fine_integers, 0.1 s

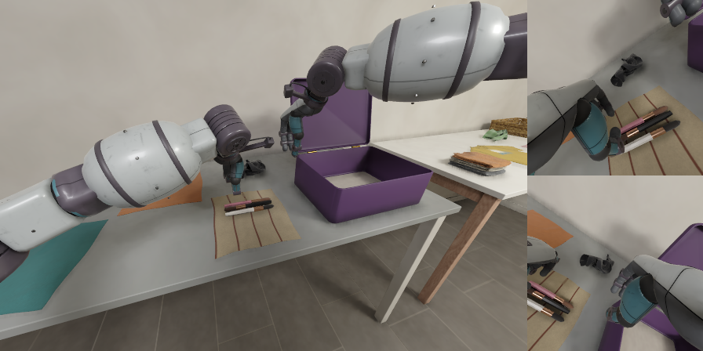R 828 -278 999, 1 0 -100, 100 4 1, 34, tips 21 31 153, 30 85 154, 5 86 154. L 815 -80 884, 0 0 -100, -100 -3 0, 14, tips 24 -34 134, 26 -83 135, 8 -54 93. Base. Head -16 28. Camera 278 -25 1212, 85 -24 -47, -28 -96 0
82803,-27790,99853,21706,22609,115,3378,2103,3097,15320,3021,8475,15441,536,8555,15393,81550,-8018,88364,-22547,21845,22,1445,2403,-3366,13361,2558,-8278,13528,845,-5423,9277,0,0,0,-2805,4852

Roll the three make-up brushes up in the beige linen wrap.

82811,-27809,99822,21710,22607,106,3340,2122,3092,15317,3018,8482,15438,539,8563,15389,82584,-6235,88864,-22259,22138,21,1495,2411,-3375,13361,2607,-8293,13575,846,-5429,9295,-7,4,0,-2805,4852
